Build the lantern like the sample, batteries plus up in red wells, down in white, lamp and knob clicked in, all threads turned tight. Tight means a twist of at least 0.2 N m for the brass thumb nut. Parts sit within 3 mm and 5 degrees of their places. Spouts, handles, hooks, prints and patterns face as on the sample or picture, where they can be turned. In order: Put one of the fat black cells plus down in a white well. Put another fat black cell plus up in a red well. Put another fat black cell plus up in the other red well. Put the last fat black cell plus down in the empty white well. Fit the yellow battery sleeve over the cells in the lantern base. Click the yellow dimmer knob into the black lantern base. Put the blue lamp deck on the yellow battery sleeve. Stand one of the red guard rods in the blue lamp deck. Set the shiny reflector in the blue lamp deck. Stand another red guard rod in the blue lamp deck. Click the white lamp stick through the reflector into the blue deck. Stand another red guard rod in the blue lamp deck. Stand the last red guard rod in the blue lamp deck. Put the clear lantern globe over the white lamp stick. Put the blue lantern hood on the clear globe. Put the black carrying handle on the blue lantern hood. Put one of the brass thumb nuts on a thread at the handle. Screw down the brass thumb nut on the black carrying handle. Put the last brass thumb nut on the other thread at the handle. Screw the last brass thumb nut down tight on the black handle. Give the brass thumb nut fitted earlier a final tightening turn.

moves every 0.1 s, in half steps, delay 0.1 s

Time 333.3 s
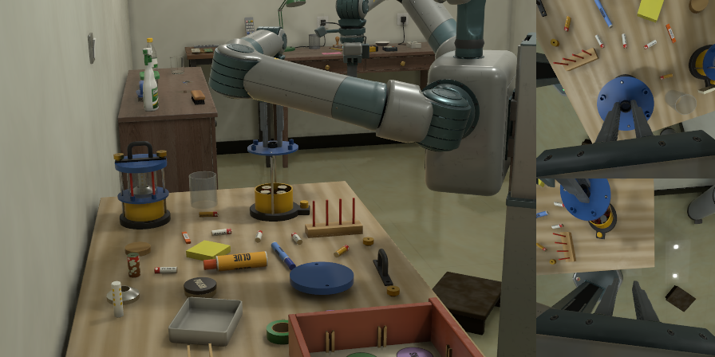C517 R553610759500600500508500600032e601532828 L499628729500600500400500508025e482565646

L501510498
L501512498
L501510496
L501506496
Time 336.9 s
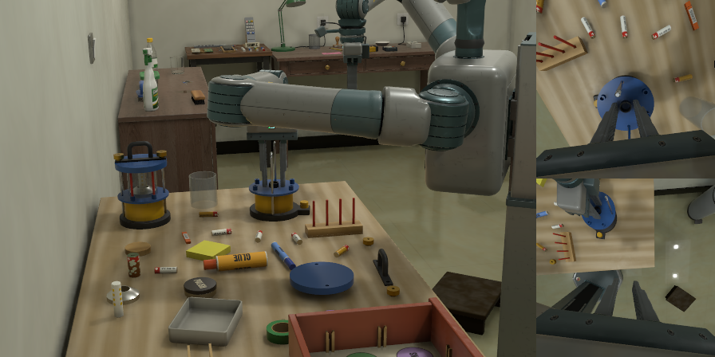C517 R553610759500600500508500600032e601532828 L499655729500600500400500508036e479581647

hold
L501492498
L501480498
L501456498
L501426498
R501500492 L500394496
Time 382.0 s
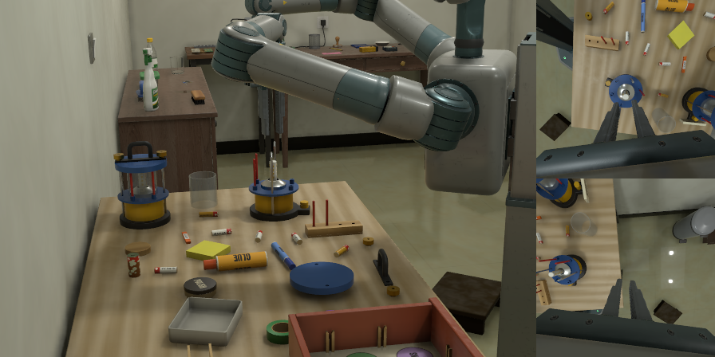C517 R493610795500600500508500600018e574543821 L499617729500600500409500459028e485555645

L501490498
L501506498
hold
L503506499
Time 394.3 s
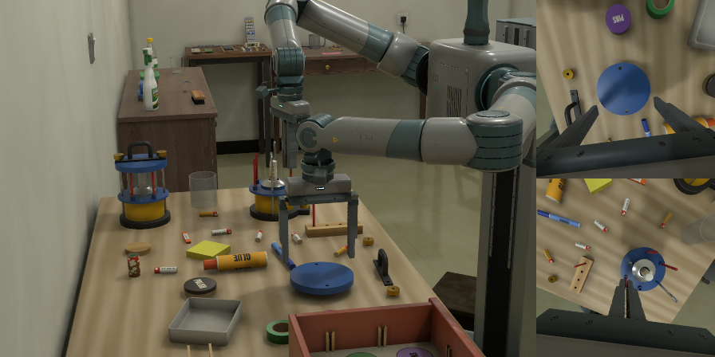C517 R510640722500600500457500590005e513542801 L522660620500600501401500486127e598589583

hold
hold
hold
hold
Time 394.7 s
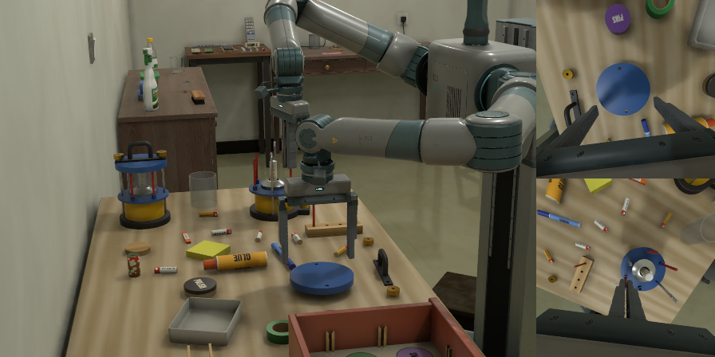C517 R510640722500600500457500590005e513542801 L521661620500600501401500486127e598589583

R502498501500500500513
hold
hold
hold
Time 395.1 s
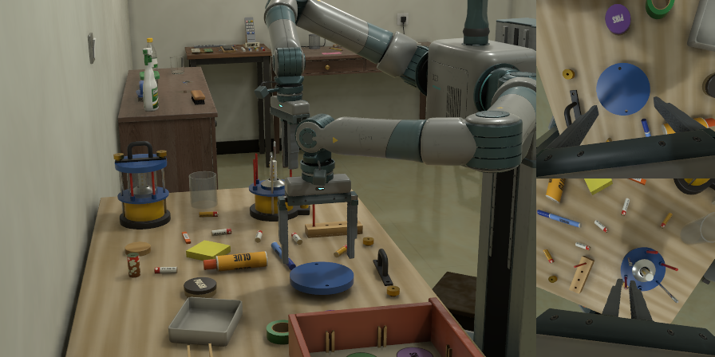C517 R510640721500600500457500590018e513542801 L521661620500600501401500486127e598589583

R501494503
R501484503
R503464499
R505438493
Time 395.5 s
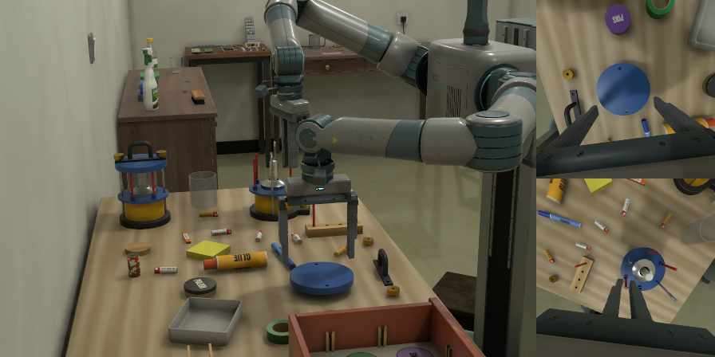C517 R510639721500600500457500590018e513542801 L521661620500600501401500486127e598589583

R513422477
R523416451
R534430421500500500503
R544454390e520474392
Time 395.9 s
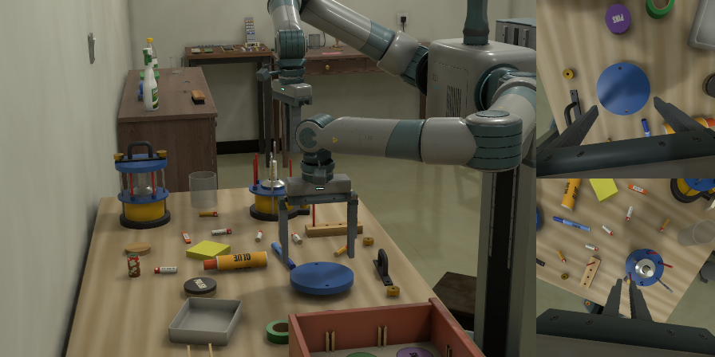C517 R512627716500600500457500590018e515537800 L522661620500600501401500486127e598589583

R552486376
R552520376
R545554393
R533582420
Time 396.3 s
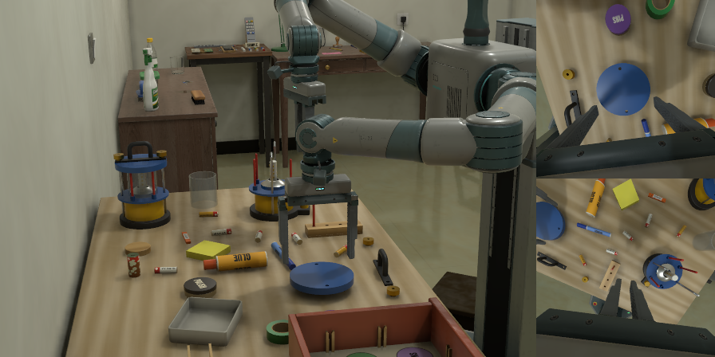C517 R520626697500600501457500590021e518534781 L522661620500600501401500486127e598589583

R522596448
R514594475
R508578490
R504554500
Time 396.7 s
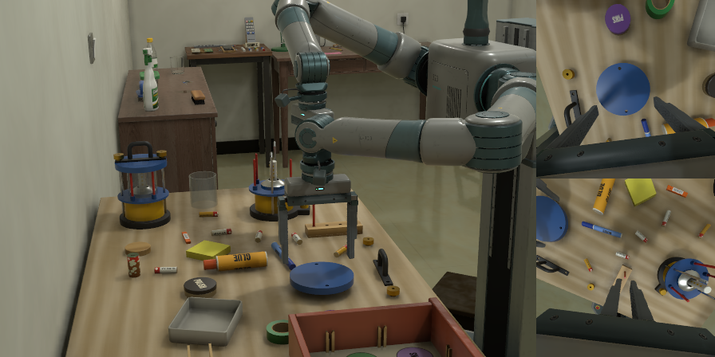C517 R523640688500600500457500590021e517541768 L521661620500600501401500486127e598589583

R502532501
R501514503
hold
R501500503
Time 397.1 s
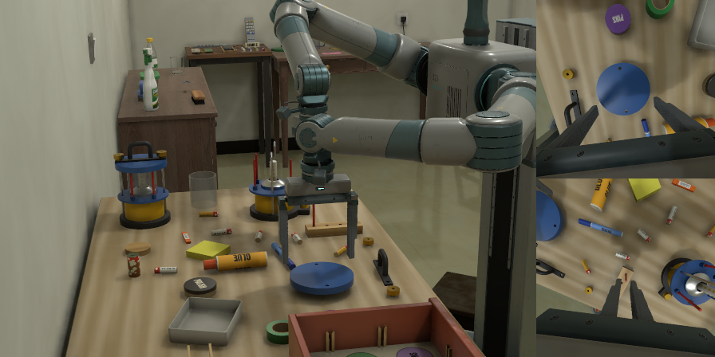C517 R523646688500600500457500590021e516545766 L522661620500600501401500486127e598589583

hold
hold
R501512503
R500526504
R500542504
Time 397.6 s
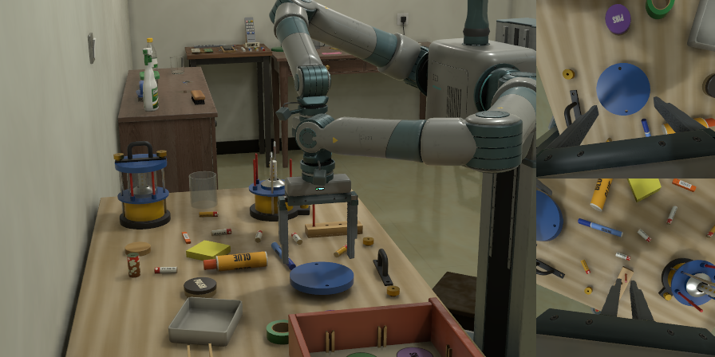C517 R523647688500600500457500590021e516545766 L522661620500600501401500486127e598589583

R500548504
R501546503
R501540503
R501524503
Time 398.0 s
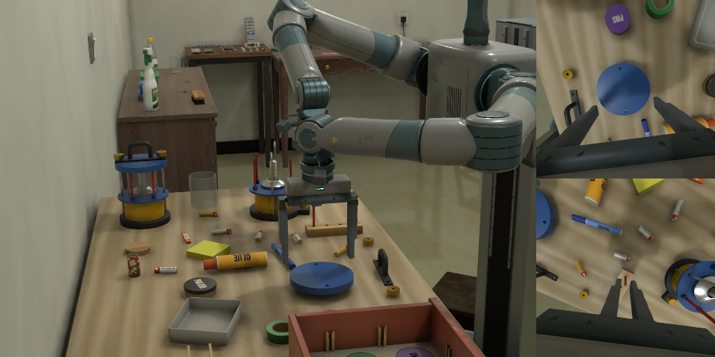C517 R523655688500600500457500590021e514549765 L521661620500600501401500486127e598589583

hold
hold
R501500503500500500480
hold
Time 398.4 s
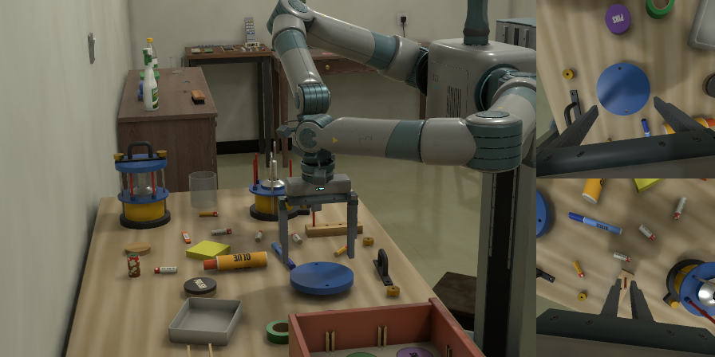C517 R523657688500600500457500590018e514551764 L522661620500600501401500486127e598589583

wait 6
R501500503
hold
hold
R501490503
R501474503
R501444503
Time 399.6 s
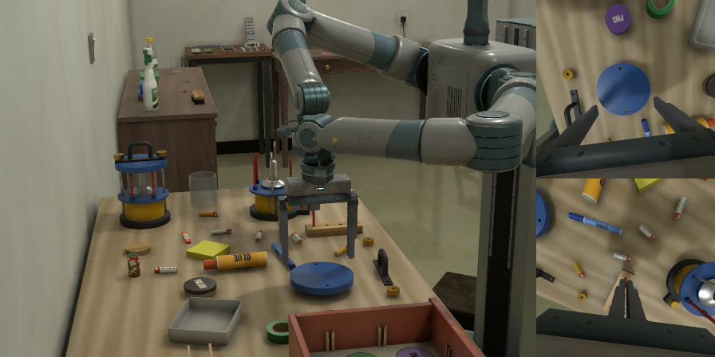C517 R523657688500600500457500590005e514551764 L522661620500600501401500486127e598589583

R502414505e515454516
R506390517
R511380534
R516392564
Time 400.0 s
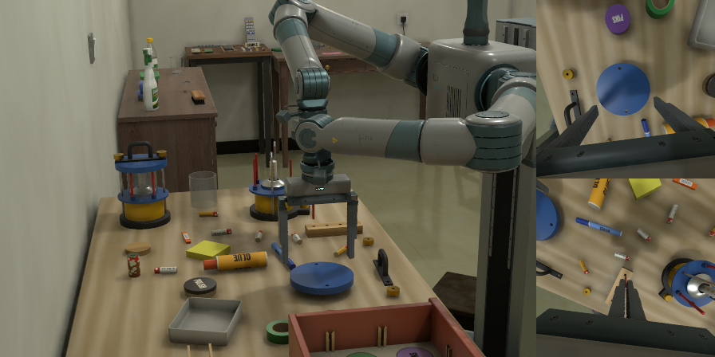C517 R523646689500600500457500590005e516545767 L521661620500600501401500486127e598589583

R516414594
R509446623
R494470643
R474484651e496492644
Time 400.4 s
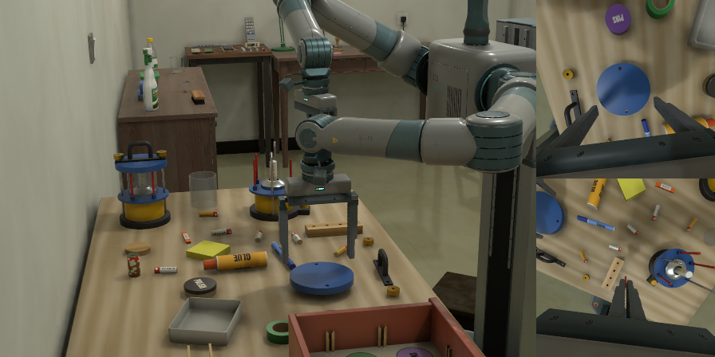C517 R525631701500600499457500590005e518535782 L522661620500600501401500486127e598589583

R454488647
R441496632
R436506611502502501500
R448522581
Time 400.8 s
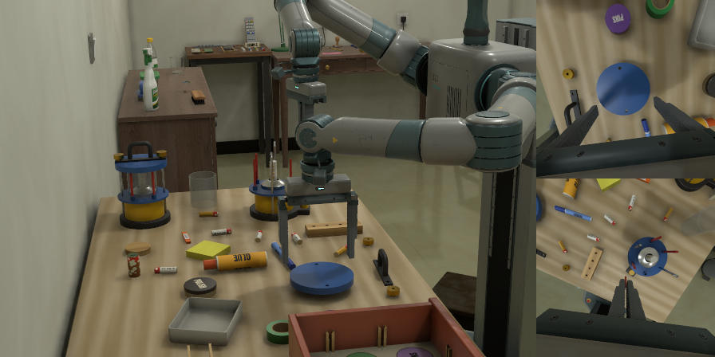C517 R519629724500600499457501590005e518534806 L522661620500600501401500486127e598589583

R461534551
R479534528
R491526514
R498516506
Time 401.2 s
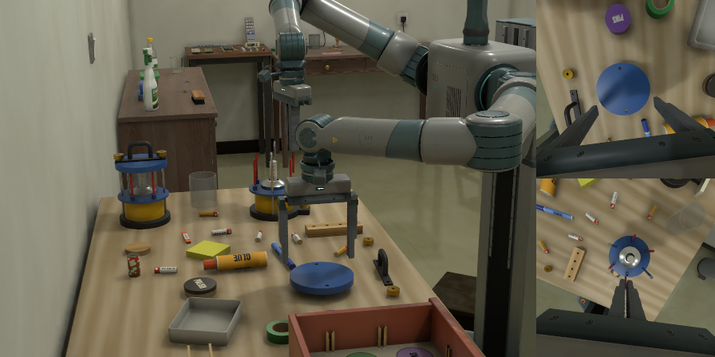C517 R512633735500600500458500591005e517539816 L521661620500600501401500486127e598589583

hold
hold
hold
hold
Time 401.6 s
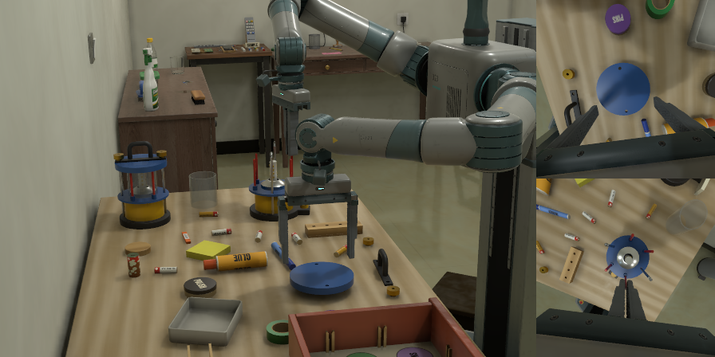C517 R511635735500600500458500591005e516540816 L521661620500600501401500486127e598589583

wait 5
R502500501
R502504501
R502510501
R502512501
R504514501
